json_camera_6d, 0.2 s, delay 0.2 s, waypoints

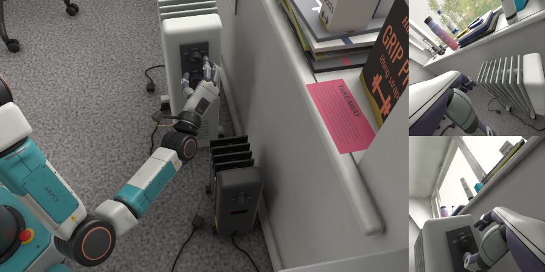R -19 -182 1014, -14 -79 59, 78 -46 -43, 59, tips 15 11 122, 23 84 123, 6 85 123, -9 32 78, -18 32 70. L -243 -436 911, 1 58 81, -57 67 -47, 93, tips 15 10 122, 21 -103 119, 4 -105 123, -13 -106 119, -28 -102 98. Camera 1275, -1 -58 -82
{"right": {"position": [-0.019, -0.182, 1.014], "rotation": [-0.614, -0.399, -0.681, 0.776, -0.460, -0.431], "gripper": 0.059, "thumb": [0.015, 0.011, 0.122], "index": [0.023, 0.084, 0.123], "middle": [0.006, 0.085, 0.123], "ring": [-0.009, 0.032, 0.078], "little": [-0.018, 0.032, 0.070]}, "left": {"position": [-0.243, -0.436, 0.911], "rotation": [0.819, 0.463, -0.340, -0.574, 0.669, -0.471], "gripper": 0.093, "thumb": [0.015, 0.010, 0.122], "index": [0.021, -0.103, 0.119], "middle": [0.004, -0.105, 0.123], "ring": [-0.013, -0.106, 0.119], "little": [-0.028, -0.102, 0.098]}}

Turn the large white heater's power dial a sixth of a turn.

{"right": {"position": [-0.019, -0.186, 1.016], "rotation": [-0.640, -0.353, -0.682, 0.750, -0.481, -0.455], "gripper": 0.059, "thumb": [0.015, 0.011, 0.122], "index": [0.023, 0.084, 0.123], "middle": [0.006, 0.085, 0.123], "ring": [-0.009, 0.032, 0.077], "little": [-0.018, 0.032, 0.070]}, "left": {"position": [-0.243, -0.436, 0.912], "rotation": [0.818, 0.465, -0.339, -0.575, 0.669, -0.471], "gripper": 0.093, "thumb": [0.015, 0.010, 0.122], "index": [0.021, -0.103, 0.119], "middle": [0.004, -0.105, 0.123], "ring": [-0.013, -0.106, 0.119], "little": [-0.028, -0.102, 0.098]}}
